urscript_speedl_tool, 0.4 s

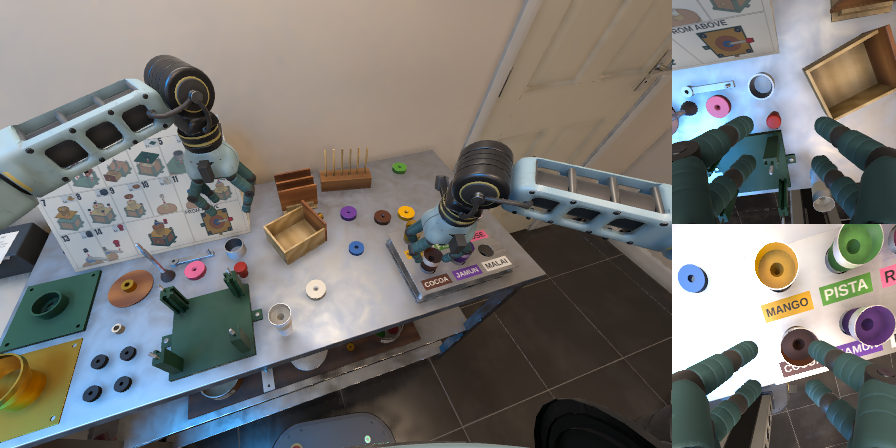R 191 444 305, 1 99 15, 100 -1 2, 39, tips 19 -28 131, 19 27 131, -19 26 130, -19 -28 131. L -212 381 376, 0 100 0, 99 0 14, 48, tips 19 32 131, 19 -32 131, -19 -32 131, -19 32 131. Base. Head -8 50. Camera 1419, 0 77 64, 100 0 0

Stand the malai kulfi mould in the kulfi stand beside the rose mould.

speedl(in_tool([-0.085, -0.225, -0.022, -0.04, -0.12, 0.30]), a=5) # right
rq_move(164) # right
set_thumb([0.000, 0.005, -0.001]) # right
set_index([0.000, -0.002, 0.002]) # right
set_middle([0.000, -0.001, 0.000]) # right
set_ring([0.000, 0.002, 0.002]) # right
speedl(in_tool([0.000, 0.000, 0.000, 0.00, 0.00, 0.00]), a=5) # left
rq_move(145) # left
set_thumb([0.000, 0.000, 0.000]) # left
set_index([0.000, 0.000, 0.000]) # left
set_middle([0.000, 0.000, 0.000]) # left
set_ring([0.000, 0.000, 0.000]) # left
set_base([0.000, 0.000, 0.000])
set_head([0.00, 0.00])
